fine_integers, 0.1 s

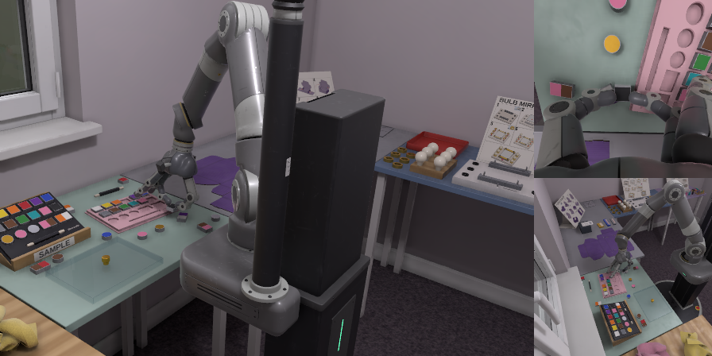R 499 -185 44, 4 18 -98, 100 3 5, 19, tips 0 -23 158, 30 115 165, 0 20 160, -30 117 162. Base. Camera -504 877 756, 50 -78 -39, -83 -56 7
49910,-18458,4400,-21047,-21883,-2414,1929,0,-2304,15809,3035,11545,16481,0,1955,16010,-3034,11718,16224,0,0,0

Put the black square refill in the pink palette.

54793,-19887,4482,-21749,-21355,-2505,1625,0,-2171,15745,3034,12103,15930,0,1782,15945,-3034,11725,16216,-9,0,0
